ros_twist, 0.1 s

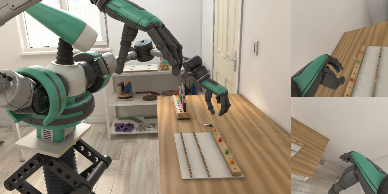R 482 -387 434, 0 0 -100, 100 0 0, 96, tips 15 -12 123, 21 106 124, 4 106 125, -13 107 122, -28 104 102. L 634 143 158, 7 -1 -100, -90 43 -7, 19, tips 15 -30 124, 24 -64 125, 7 -64 125, -10 -40 66, -21 -39 60. Base. Camera 603 -880 522, -24 93 -28, 97 24 -5

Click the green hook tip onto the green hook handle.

right_twist: {linear: {x: 0.000, y: 0.000, z: 0.000}, angular: {x: 0.00, y: 0.00, z: 0.00}}
right_gripper: {position: 0.096}
right_thumb: {thumb_x: 0.000, thumb_y: 0.000, thumb_z: 0.000}
right_index: {index_x: 0.000, index_y: 0.000, index_z: 0.000}
right_middle: {middle_x: 0.000, middle_y: 0.000, middle_z: 0.000}
right_ring: {ring_x: 0.000, ring_y: 0.000, ring_z: 0.000}
right_little: {little_x: 0.000, little_y: 0.000, little_z: 0.000}
left_twist: {linear: {x: 0.071, y: -0.200, z: -0.063}, angular: {x: 0.04, y: 0.04, z: -0.24}}
left_gripper: {position: 0.019}
left_thumb: {thumb_x: 0.000, thumb_y: 0.000, thumb_z: 0.000}
left_index: {index_x: 0.000, index_y: 0.000, index_z: 0.000}
left_middle: {middle_x: 0.000, middle_y: 0.000, middle_z: 0.000}
left_ring: {ring_x: 0.000, ring_y: 0.000, ring_z: 0.000}
left_little: {little_x: 0.000, little_y: 0.000, little_z: 0.000}
cmd_vel: {linear: {x: 0.000, y: 0.000}, angular: {z: 0.00}}
